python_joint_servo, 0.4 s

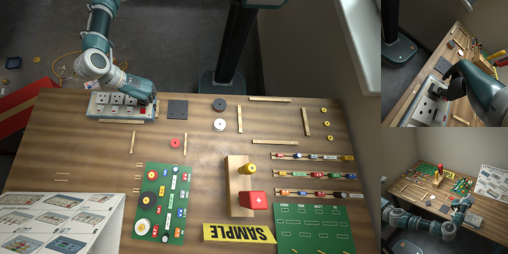R joints 70 78 -74 80 123 -86 -93, 454 -404 77, 2 -1 -100, -4 100 -1, 12, tips 15 28 124, 15 65 125, 7 44 70, -10 42 64, -21 39 58. Torso joints 643. Base. Camera 766 -224 667, -33 -1 -95, -6 100 1
arm.servo_j([1.225, 1.355, -1.283, 1.396, 2.145, -1.509, -1.621])
arm.gripper.move(0.012)
arm.move_thumb(0.015, 0.028, 0.124)
arm.move_index(0.015, 0.065, 0.125)
arm.move_middle(0.007, 0.044, 0.070)
arm.move_ring(-0.010, 0.042, 0.064)
arm.move_little(-0.021, 0.039, 0.058)
torso.move(0.643)
base.move(0.000, 0.000, 0.000)

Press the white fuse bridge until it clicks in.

arm.servo_j([1.194, 1.347, -1.293, 1.384, 2.151, -1.486, -1.651])
arm.gripper.move(0.010)
arm.move_thumb(0.015, 0.029, 0.124)
arm.move_middle(0.007, 0.044, 0.073)
arm.move_ring(-0.010, 0.040, 0.066)
arm.move_little(-0.021, 0.039, 0.060)
torso.move(0.642)
base.move(0.000, 0.000, -0.001)
